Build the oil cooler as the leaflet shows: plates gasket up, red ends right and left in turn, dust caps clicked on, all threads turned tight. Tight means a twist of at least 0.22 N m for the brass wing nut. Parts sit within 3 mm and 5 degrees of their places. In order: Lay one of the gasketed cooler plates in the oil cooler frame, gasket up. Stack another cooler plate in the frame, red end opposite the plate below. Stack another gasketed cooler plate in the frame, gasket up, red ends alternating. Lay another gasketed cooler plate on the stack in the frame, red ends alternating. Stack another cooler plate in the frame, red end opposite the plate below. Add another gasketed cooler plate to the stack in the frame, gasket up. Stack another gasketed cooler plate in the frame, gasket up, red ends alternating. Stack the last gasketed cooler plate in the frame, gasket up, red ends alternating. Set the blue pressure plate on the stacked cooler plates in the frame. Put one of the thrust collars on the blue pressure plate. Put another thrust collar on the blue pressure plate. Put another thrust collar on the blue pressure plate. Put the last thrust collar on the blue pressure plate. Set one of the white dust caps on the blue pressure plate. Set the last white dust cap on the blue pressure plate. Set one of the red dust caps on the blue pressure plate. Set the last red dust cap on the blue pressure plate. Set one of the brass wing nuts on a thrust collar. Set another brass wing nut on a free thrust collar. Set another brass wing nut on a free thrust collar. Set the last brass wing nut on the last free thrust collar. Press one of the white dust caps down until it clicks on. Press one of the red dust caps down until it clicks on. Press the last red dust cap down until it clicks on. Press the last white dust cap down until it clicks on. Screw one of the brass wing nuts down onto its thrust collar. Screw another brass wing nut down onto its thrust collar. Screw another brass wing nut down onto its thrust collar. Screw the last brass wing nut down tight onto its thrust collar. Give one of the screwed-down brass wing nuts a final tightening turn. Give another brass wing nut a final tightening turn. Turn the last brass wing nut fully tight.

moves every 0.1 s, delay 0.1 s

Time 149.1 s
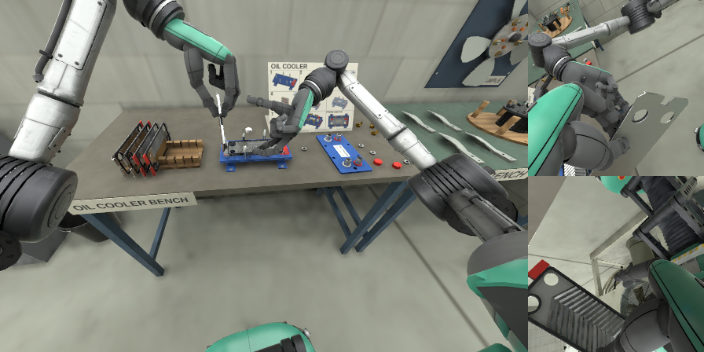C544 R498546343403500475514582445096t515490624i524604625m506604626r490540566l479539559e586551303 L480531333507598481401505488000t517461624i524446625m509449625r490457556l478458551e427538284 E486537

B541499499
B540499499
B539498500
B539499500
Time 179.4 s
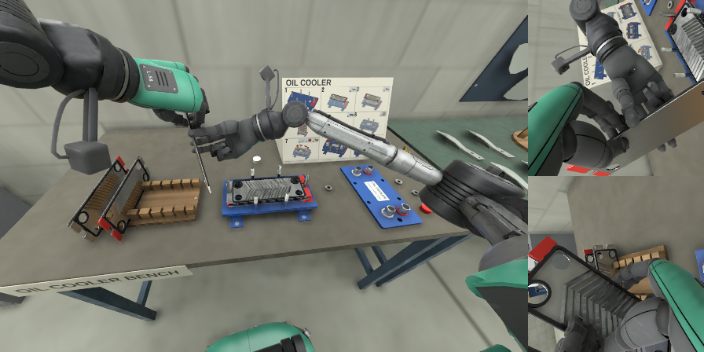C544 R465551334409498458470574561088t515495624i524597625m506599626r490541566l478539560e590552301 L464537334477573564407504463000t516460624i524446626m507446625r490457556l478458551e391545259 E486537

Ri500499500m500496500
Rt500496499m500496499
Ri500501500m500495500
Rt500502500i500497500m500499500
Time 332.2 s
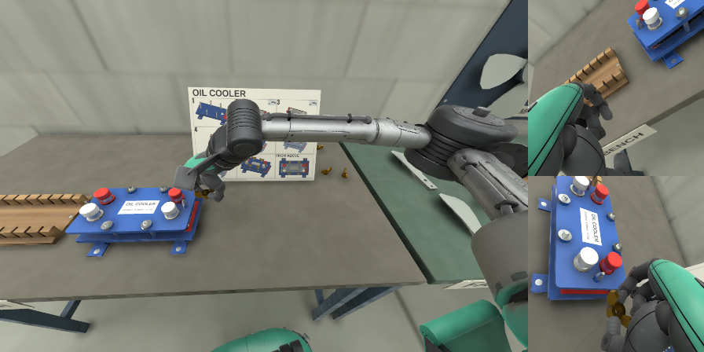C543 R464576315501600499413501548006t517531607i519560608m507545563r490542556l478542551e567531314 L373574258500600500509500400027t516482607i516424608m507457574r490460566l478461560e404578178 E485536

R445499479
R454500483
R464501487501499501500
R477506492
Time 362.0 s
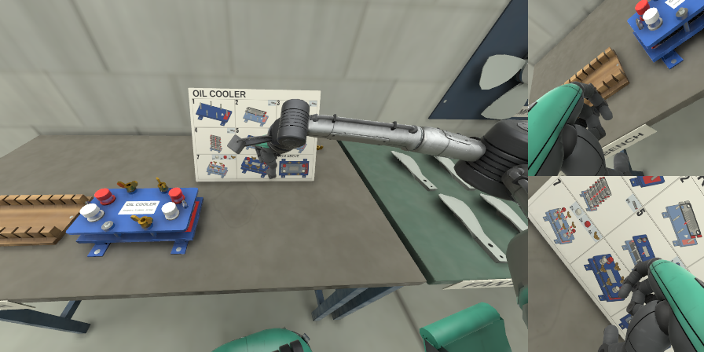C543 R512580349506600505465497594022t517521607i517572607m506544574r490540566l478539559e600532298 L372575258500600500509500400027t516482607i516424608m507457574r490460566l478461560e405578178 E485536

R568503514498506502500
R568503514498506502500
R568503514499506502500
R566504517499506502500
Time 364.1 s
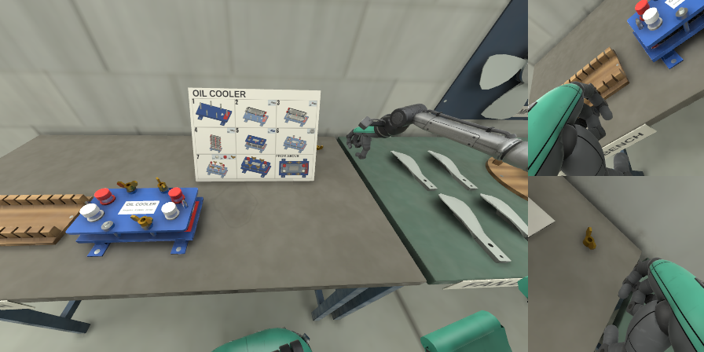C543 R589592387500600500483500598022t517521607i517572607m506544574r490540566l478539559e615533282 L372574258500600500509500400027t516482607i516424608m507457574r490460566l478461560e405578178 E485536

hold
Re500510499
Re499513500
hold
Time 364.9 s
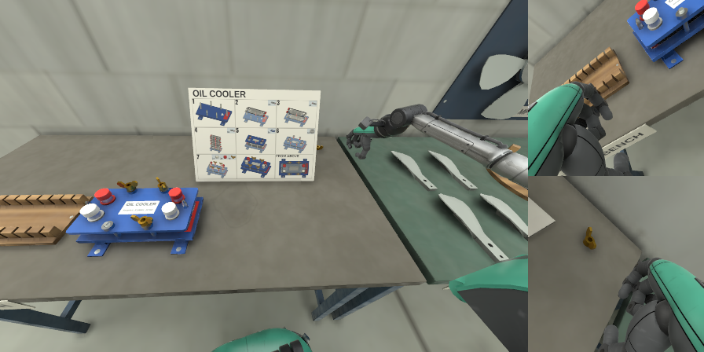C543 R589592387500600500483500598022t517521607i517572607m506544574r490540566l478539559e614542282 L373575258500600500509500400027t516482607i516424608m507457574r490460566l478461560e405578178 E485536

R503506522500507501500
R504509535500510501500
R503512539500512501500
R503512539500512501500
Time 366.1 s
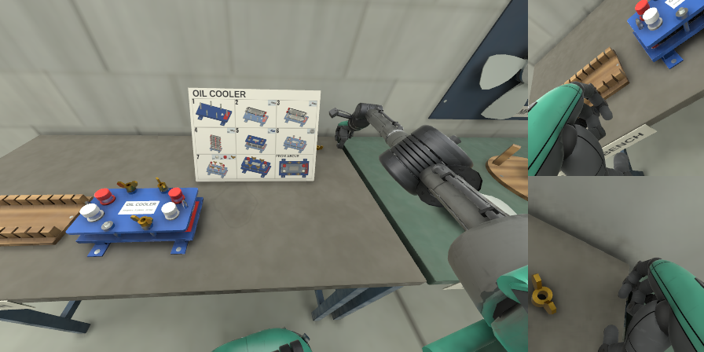C543 R584602419496600501516500599022t517521607i517572607m506544574r490540566l478539559e571541312 L373575259500600500509500400027t516482607i516424608m507457574r490460566l478461560e405578178 E485536

R477502499e516518493
R477501499e511513495
R479500498
R480500497
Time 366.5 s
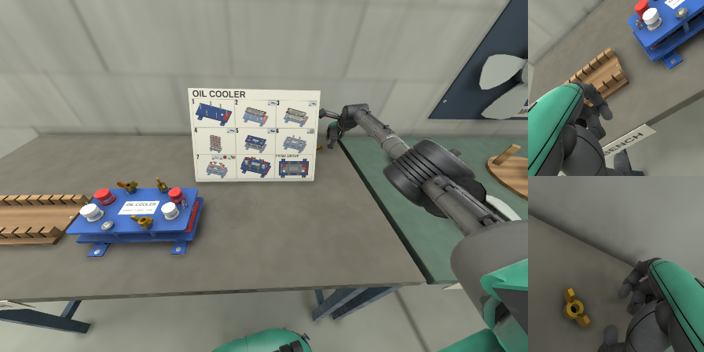C543 R575603418497600501516500599022t517521607i517572607m506544574r490540566l478539559e575547309 L372574258500600500509500400027t516482607i516424608m507457574r490460566l478461560e404578178 E485536

R483500496
R485500496
R487499496
R489500496
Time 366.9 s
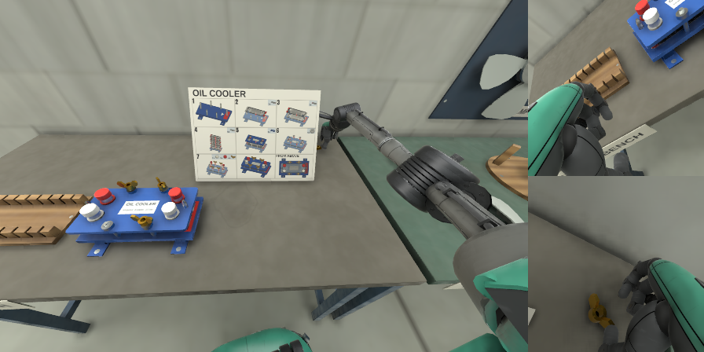C543 R568602417497600501516500599022t517521607i517572607m506544574r490540566l478539559e578549308 L373574258500600500509500400027t516482607i516424608m507457574r490460566l478461560e404578178 E485536

R494500498
hold
R499499500
hold
R500501500
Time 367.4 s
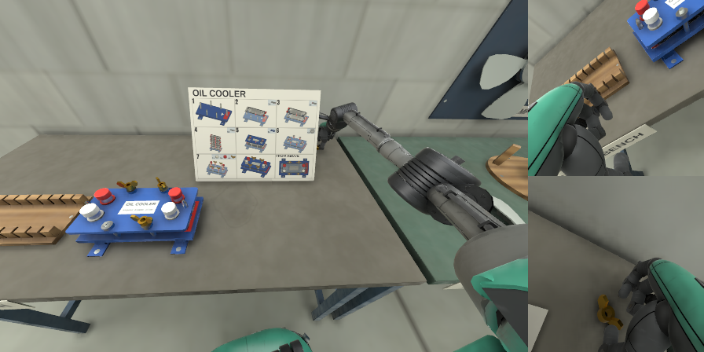C543 R566603416497600501516500599022t517521607i517572607m506544574r490540566l478539559e578550308 L373574258500600500509500400027t516482607i516424608m507457574r490460566l478461560e404578178 E485536

R500507501500499500500
R499514502499498501500
R499516501
R499512501t500503500i500497500
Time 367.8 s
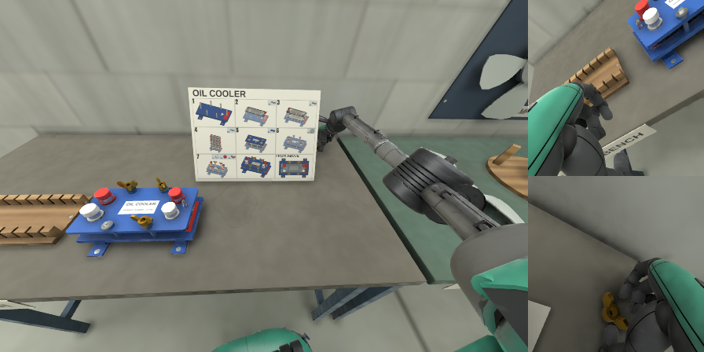C543 R566607417496600500514501599022t517521607i517572607m506544574r490540566l478539559e575550309 L373574258500600500509500400027t516482607i516424608m507457574r490460566l478461560e404578178 E485536

R500506500t500505500i500495500
hold
Ri501495501
Rt501502499i501495500
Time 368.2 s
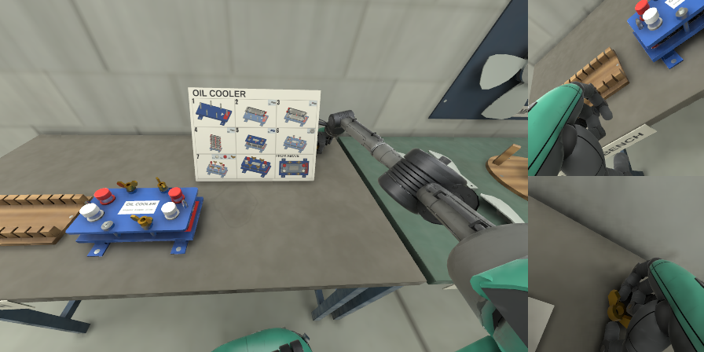C543 R566609417496600500514501599015t517526607i517568608m506544574r490540566l478539559e574551309 L373574258500600500509500400027t516482607i516424608m507457574r490460566l478461560e404578178 E485536

Rt501502500i501495500
Rt500502500i500495500
Rt500503500i500495500
Rt500503500i500495500
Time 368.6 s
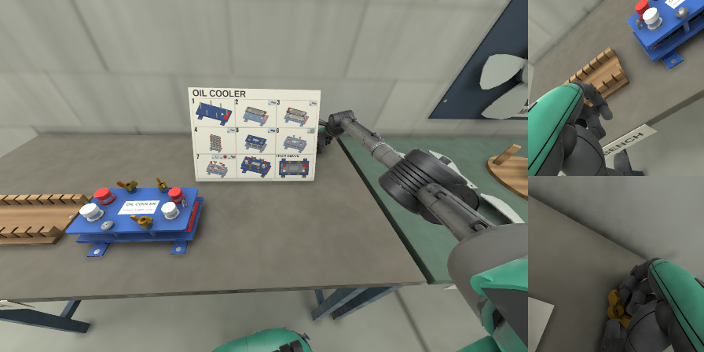C543 R566609417496600500514501599009t517528607i518562608m506544574r490540566l478539559e574551309 L373574258500600500509500400027t516482607i516424608m507457574r490460566l478461560e405578178 E485536

Rt500504500i500495500
Rt500501499i500498499
Rt501504497i501496497m500500498r500500498l501500498
Rt501507496i502493495m500500497r500500497
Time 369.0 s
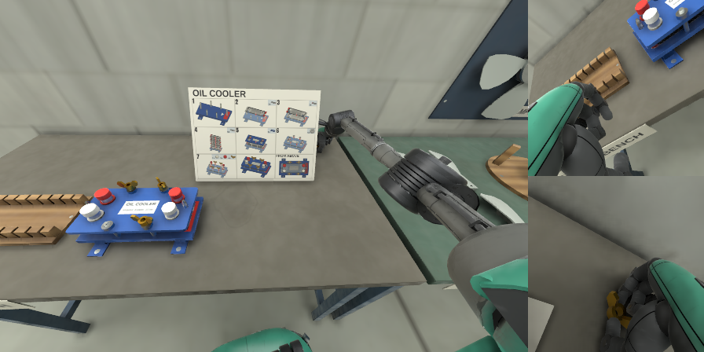C543 R566609417496600500514501599007t517530606i518560608m506544574r490540565l478539559e574551309 L373574258500600500509500400027t516482607i516424608m507457574r490460566l478461560e405578178 E485536

Rt501507497l501501497
R500500500t500508497i501490496m500500497r500500497
Rm500500497r500500497l501500498
Rm500500497l500500498
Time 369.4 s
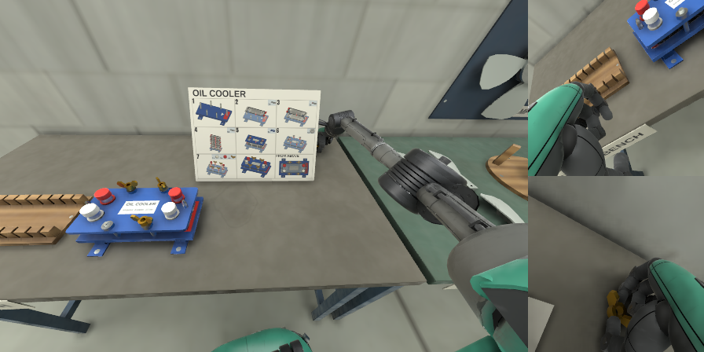C543 R566609417496600500514501599006t517531607i518560608m506544570r490540562l479540556e574551309 L373574258500600500509500400027t516482607i516424608m507457574r490460566l478461560e405578178 E485536

Rm500500497r500500497l500500498
hold
Rm500500497r500501497l500501498
hold
R501497500m500500497r500501498l500501498
R502493500
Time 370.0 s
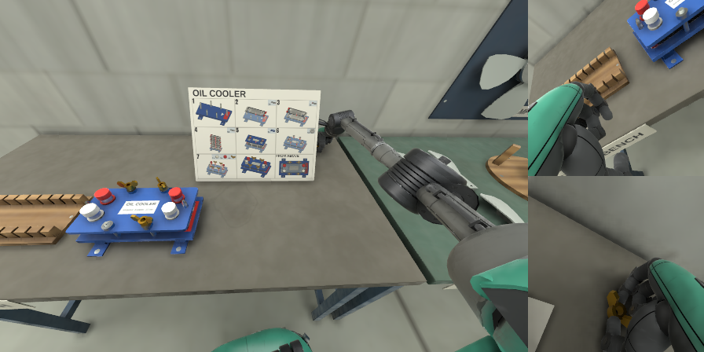C543 R566609417496600500514501599006t517531607i518560608m506544566r490541558l478541553e574551309 L373574258500600500509500400027t516482607i516424608m507457574r490460566l478461560e405578178 E485536

R507491501i502490495m500501498r500501499l500501498
R514492501
R519493501
R521494500m500500499r499501499
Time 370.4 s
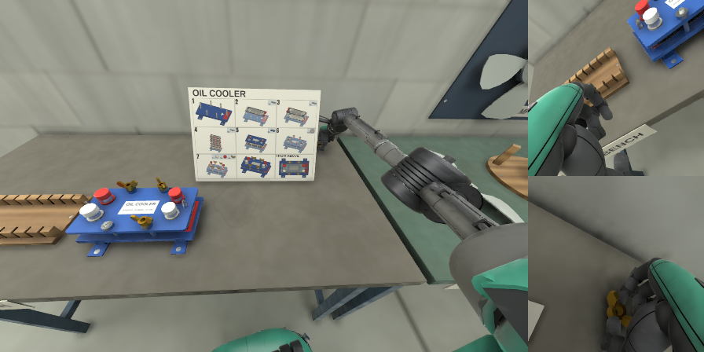C543 R570606417496600500514501599006t517531607i518560608m506545564r490542557l478542551e576549309 L373574258500600500509500400027t516482607i516424608m507457574r490460566l478461560e405578178 E485536

R523494499
R525493496
R526492493500499500500
R526491490500498499500
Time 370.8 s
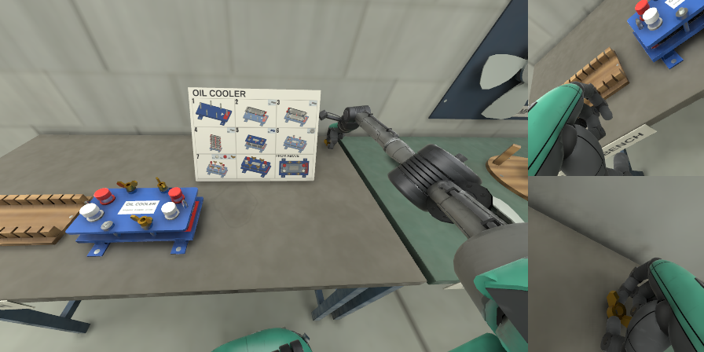C543 R580603416496600500514501599006t517531607i518560608m506545563r490543556l478542551e581548307 L373574258500600500509500400027t516482607i516424608m507457574r490460566l478461560e405578178 E485536

R524490484501496499500
R520488477500493499500
R516487469500490499500e545499471
R510484462500488499500
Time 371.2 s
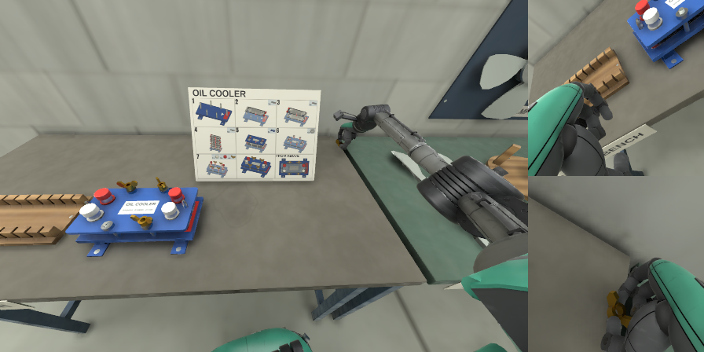C543 R589599408498600500506500600006t517531607i518560608m506545563r490543556l478542551e596550298 L372574258500600500509500400027t516482607i516424608m507457574r490460566l478461560e404578178 E485536

R504483457500487499500
R499481456499487499500
R491478456499488500500
R484472458499490500500
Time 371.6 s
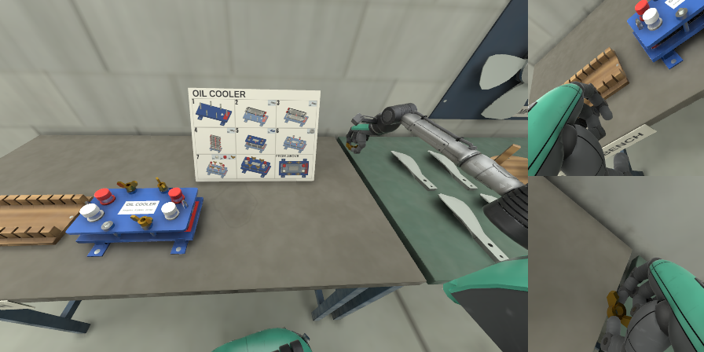C543 R590592391500600500488500599006t517531607i518560608m506545563r490543556l478542551e613544283 L372574258500600500509500400027t516482607i516424608m507457574r490460566l478461560e404578178 E485536

R478460468499494501500
R474450479499497501500
R463457483
R452473480499499501500
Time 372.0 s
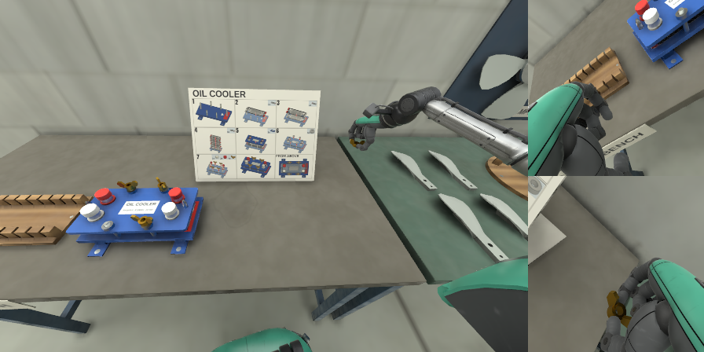C543 R581575379500600500481500598006t517531607i518560608m506545563r490543556l478542551e617538278 L372574259500600500509500400027t516482607i516424608m507457574r490460566l478461560e404578178 E485536

R443487475
R439495472500499501500
R436499471500498501500e490508513
R436500472e485510519
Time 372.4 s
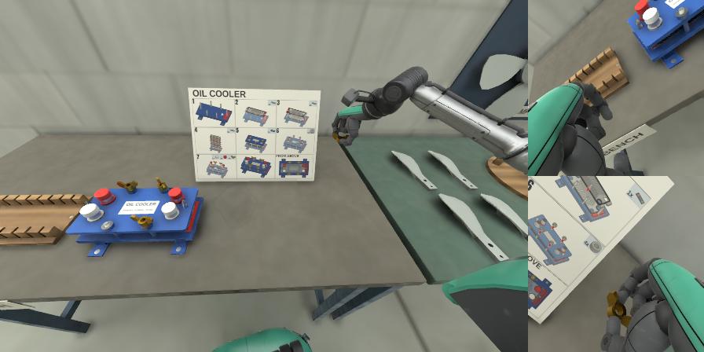C543 R557570368499600500479500598006t517531607i518560608m506545563r490543556l478542551e615541281 L373575258500600500509500400027t516482607i516424608m507457574r490460566l478461560e405578178 E485536

R436499472e481511523
R436499471499499500500e476515526
R436499471
R436500471499498501500
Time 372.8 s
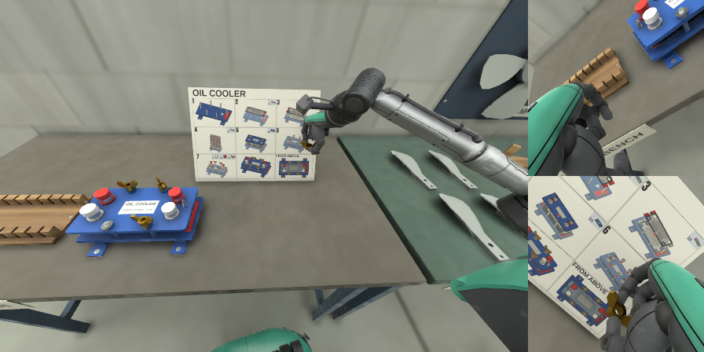C543 R530570356499600500478500598006t517531607i518560608m506545563r490543556l478542551e605546292 L373574258500600500509500400027t516482607i516424608m507457574r490460566l478461560e404578178 E485536

R437499471
R437499471
R436499471500499501500e449507527
R436500471500498501500
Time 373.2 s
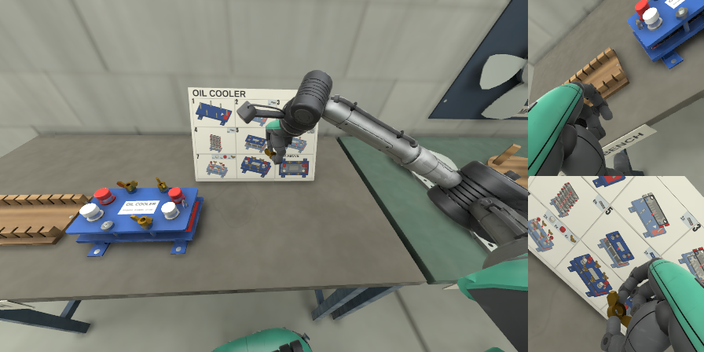C543 R503570344498600499476500597006t517531607i518560608m506545563r490543556l478542551e585551304 L373574258499600500509500400027t516482607i516424608m507457574r490460566l478461560e404578178 E485536

R437500471
R437500471
R437500471500499500500
R436502471500498501500e439496505
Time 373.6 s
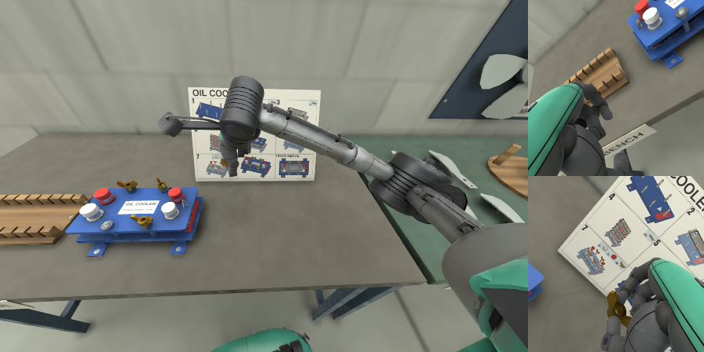C543 R476570332498600499475500597006t517531607i518560608m506545563r490543556l478542551e560553311 L373574258499600500509500400027t516482607i516424608m507457574r490460566l478461560e404578178 E485536

R436504471e442490501
R437505471500498501500e446476500
R437505471e448464498
R438506472500499501500e447468491
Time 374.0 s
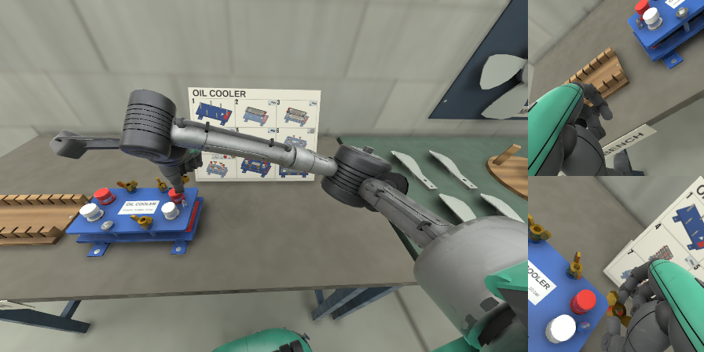C543 R449572320498600499472500596006t517531607i518560608m506545563r490543556l478542551e536544311 L373574258499600500509500400027t516482607i516424608m507457574r490460566l478461560e405578178 E485536

R442507473e449472485
R446506475499499501500e453472481
R455505479e462472481
R464505484500499502500e470481482
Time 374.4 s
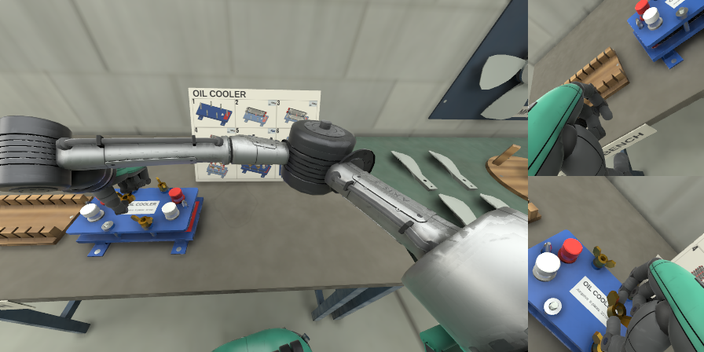C543 R426575310498600499472501596006t517531607i518560608m506545563r490543556l478542551e516532304 L373575258500600500509500400027t516482607i516424608m507457574r490460566l478461560e405578178 E485536

R477508490500499502500
R487510495
R495508498
hold
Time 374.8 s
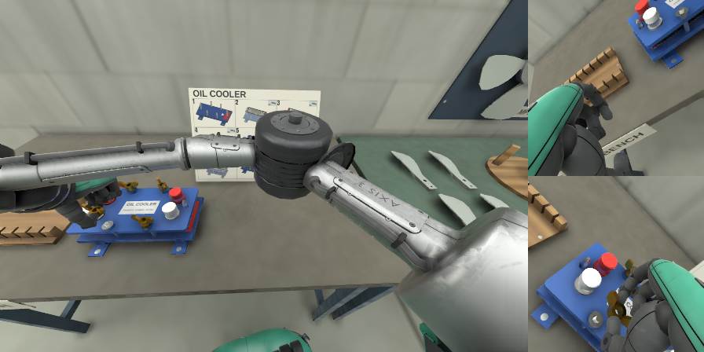C543 R416578306496600499471500596006t517531607i518560608m506545563r490543556l478542551e510531299 L373575258500600500509500400027t516482607i516424608m507457574r490460566l478461560e405578178 E485536

hold
hold
R501505500
R501510500
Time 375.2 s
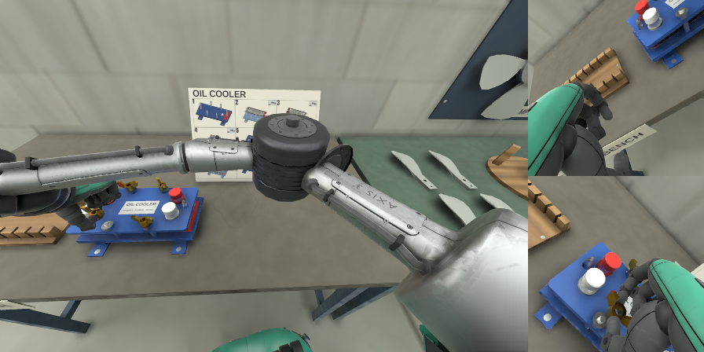C543 R416579305496600499471500596006t517531607i518560608m506545563r490543556l478542551e510532300 L372575258500600500509500400027t516482607i516424608m507457574r490460566l478461560e405578178 E485536

R500510500
R500506500
R500503500
hold
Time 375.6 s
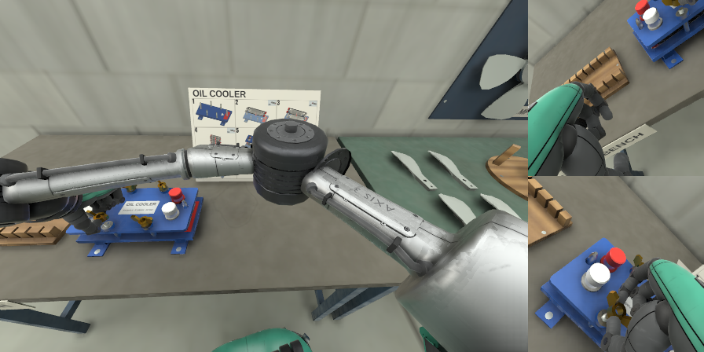C543 R416583306496600499471500596006t517531607i518560608m506545563r490543556l478542551e510533300 L373575258500600500509500400027t516482607i516424608m507457574r490460566l478461560e405578178 E485536

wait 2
R500501500
R501503499
R501504499
R501504499
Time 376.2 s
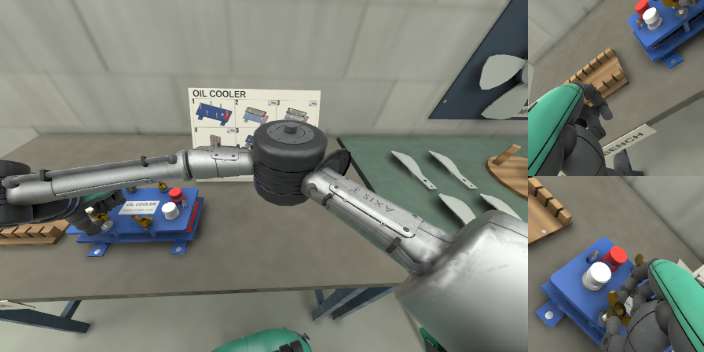C543 R417584305496600499471500596006t517531607i518560608m506545563r490543556l478542551e510534300 L373575258500600500509500400027t516482607i516424608m507457574r490460566l478461560e405578178 E485536

R500505500
R500505500
R500504500
R501504499500502500500
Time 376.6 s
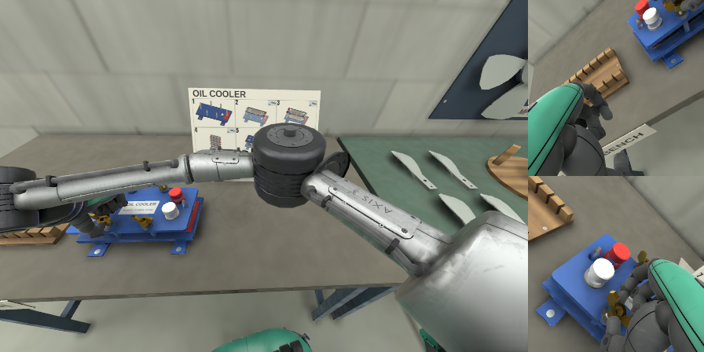C543 R417586305496600499471500596006t517531607i518560608m506545563r490543556l478542551e510535300 L373575258500600500509500400027t516482607i516424608m507457574r490460566l478461560e405578178 E485536

R501502500500513500500
R501502500500524500500
R501502500500525500500
R501502500500514499500
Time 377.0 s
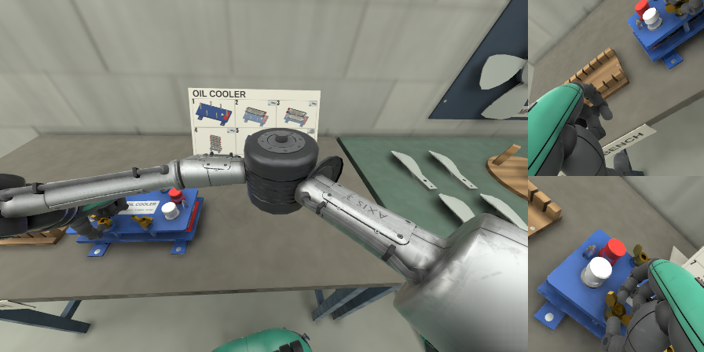C543 R417586305495600500492500600006t517531607i518560608m506545563r490543556l478542551e505536295 L372575259500600500509500400027t516482607i516424608m507457574r490460566l478461560e405578178 E485536

hold
hold
R500499500499493500500
R500496501499485500500
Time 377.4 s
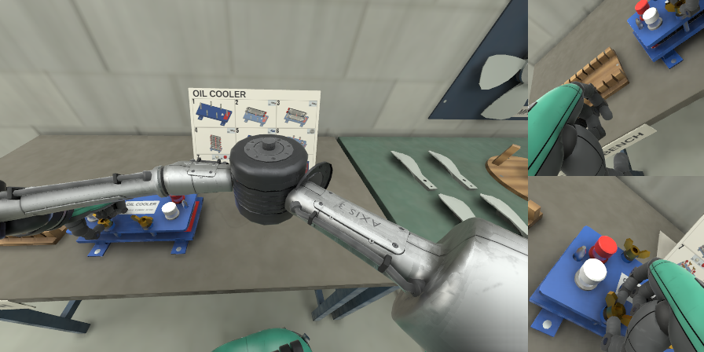C543 R417586305496600500498500600006t517531607i518560608m506545563r490543556l478542551e504536295 L373575259500600500509500400027t516482607i516424608m507457574r490460566l478461560e405578178 E485536

R500493501500480501500
R500491501500481501500
R500491500500488501500
hold
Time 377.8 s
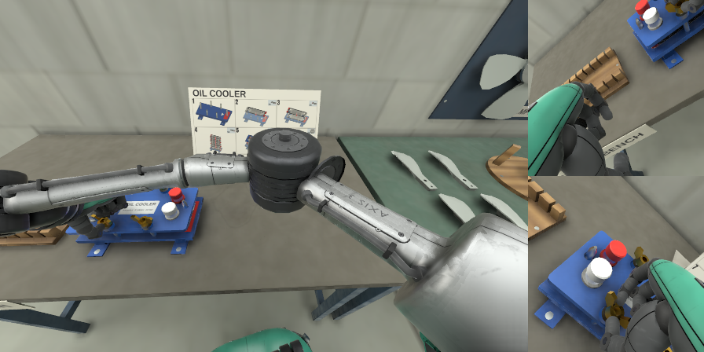C543 R417585305496600498473501596006t518531608i518559609m506545563r490543556l478542551e510536299 L373575258500600500509500400027t516482607i516424608m507457574r490460566l478461560e405578178 E485536

hold
hold
R501500501
R502501502
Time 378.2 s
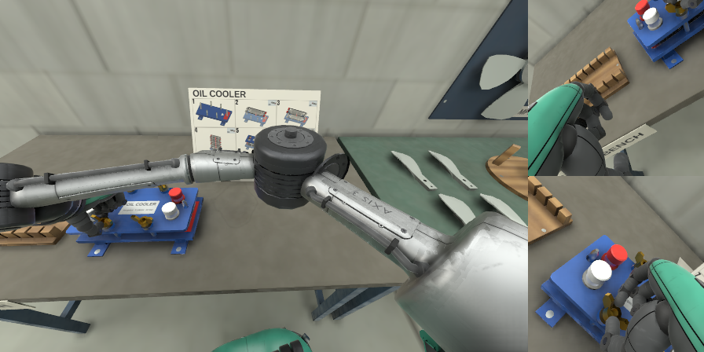C543 R417584305495600498471500596006t518531608i518559609m506545563r490543556l478542551e511536300 L373575258500600500509500400027t516482607i516424608m507457574r490460566l478461560e405578178 E485536

R502502502500501500500
R502504502
R502506502
R502508502500502500500
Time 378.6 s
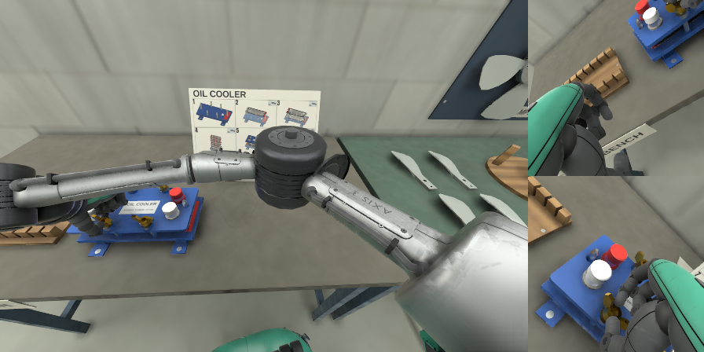C543 R417584306495600498472500596006t518531607i518560608m506545563r490543556l478542551e511536300 L372575259500600500509500400027t516482607i516424608m507457574r490460566l478461560e405578178 E485536

R502508502499513499500
R503508502499525499500e482501485
R503507501499528499500e481500483
R503507501500518499500
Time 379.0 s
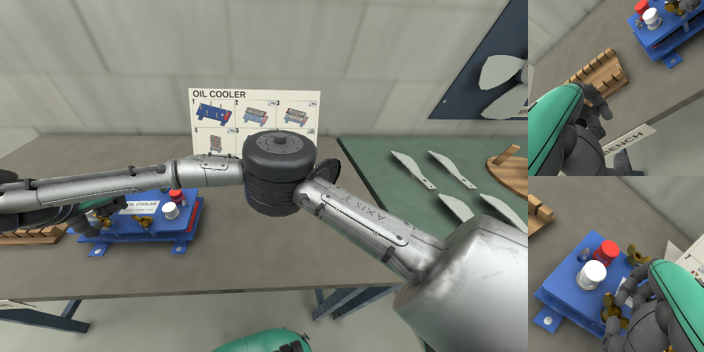C543 R417584306494600499498501600006t518531607i518560608m506545563r490543556l478542551e505536295 L373575259500600500509500400027t516482607i516424608m507457574r490460566l478461560e405578178 E485536

R503507502500508499500
hold
hold
hold
R503505503500494499500
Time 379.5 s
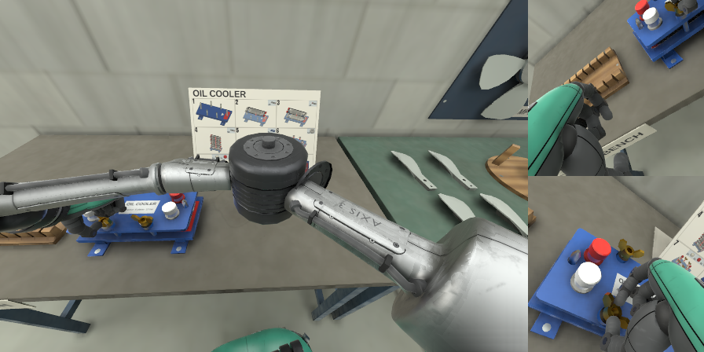C543 R417584305494600500505500600006t518531607i518560608m506545563r490543556l478542551e503535294 L373574259500600500509500400027t516482607i516424608m507457574r490460566l478461560e405578178 E485536

R503504503500488499500
R503503504500485499500
R503501504500485499500
R503500504500485499500
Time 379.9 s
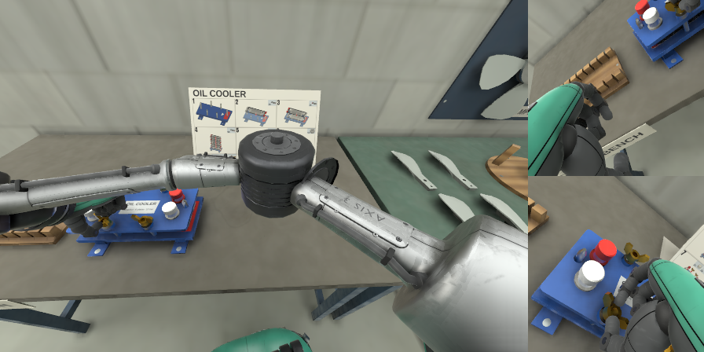C543 R417584305495600499488500599006t519531607i518560608m506545563r490543556l478542551e508535298 L373574258500600500509500400027t516482607i516424608m507457574r490460566l478461560e405578178 E485536

R503499504500486499500
R503499504500491500500
hold
hold
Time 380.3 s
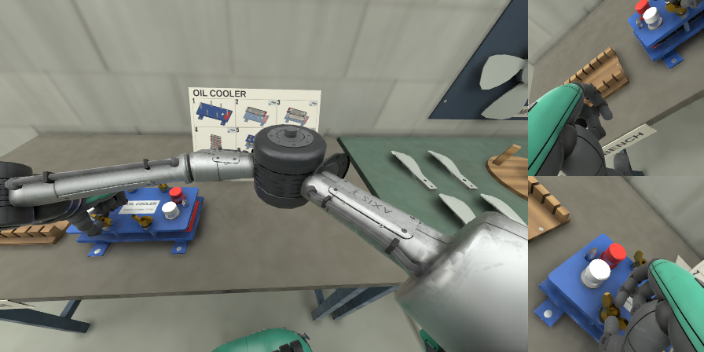C543 R417584306496600498472501596006t519530608i518559608m506545563r490543556l478542551e511535300 L373574258500600500509500400027t516482607i516424608m507457574r490460566l478461560e405578178 E485536

R504503503498500494500t498509494i501492496
R504505503495500489500
R505505503494501487500
R506505503495501488500
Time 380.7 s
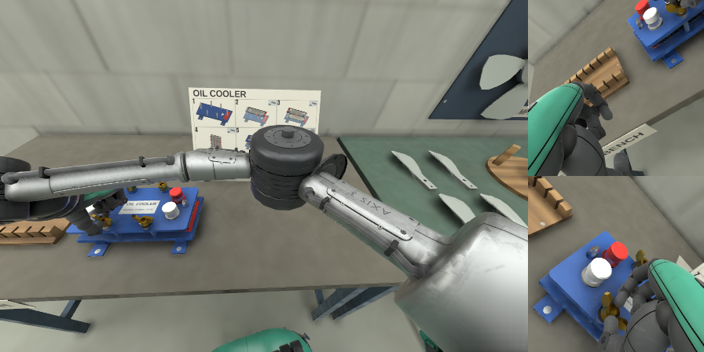C543 R418584306505600494472507596006t520531608i518559607m506545563r490543556l478542551e507535297 L373574259500600500509500400027t516482607i516424608m507457574r490460566l478461560e405578178 E485536

R506506503497500491500
R506507503
R506509503
R506510503
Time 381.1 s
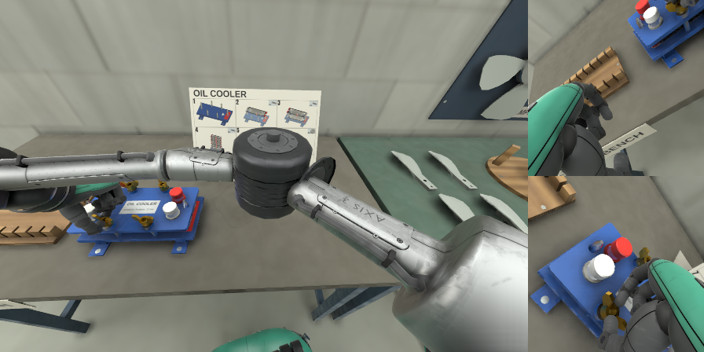C543 R418584306514599491472513595006t521531607i518559607m506545563r490543556l478542551e504534295 L373575259500600500509500400027t516482607i516424608m507457574r490460566l478461560e405578178 E485536

R506511503t498508496
R506513503500503499500
R506513503500509499500
R506512504499509499500
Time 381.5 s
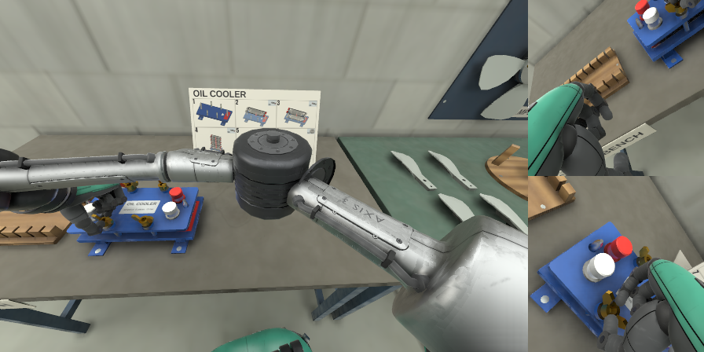C543 R418585306513599491475512596006t521531606i518560607m506545563r490543556l478542551e503535295 L373574259500600500509500400027t516482607i516424608m507457574r490460566l478461560e405578178 E485536

R506512504
hold
hold
R506509504500500498500
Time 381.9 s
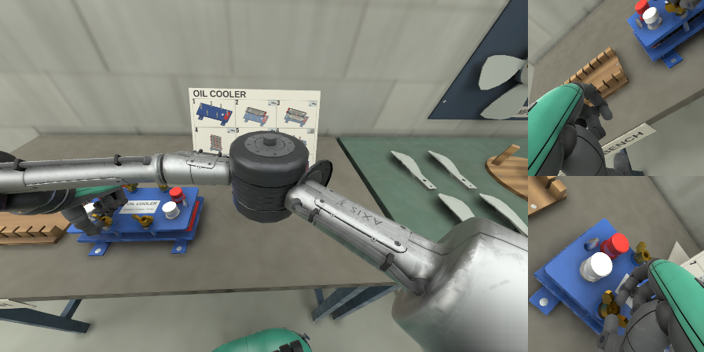C543 R418585306512599490480513597006t521531605i518560607m506545563r490543556l478542551e503535294 L373575259500600500509500400027t516482607i516424608m507457574r490460566l478461560e405578179 E485536

R506507505500497498500
R506504505499496498500
R507502506499496498500
hold
